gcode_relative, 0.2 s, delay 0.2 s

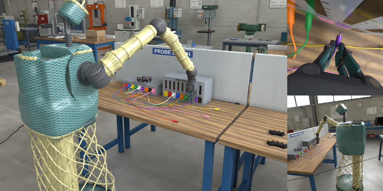R 832 -447 62, 7 0 -100, 5 -100 0, 13. Base. Camera -948 -1403 774, 73 60 -32, 63 -78 -2

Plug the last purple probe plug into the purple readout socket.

G91 G1 X6.7 Y0.1 Z-0.6 A0.0 B-0.3 C0.1 S0.0
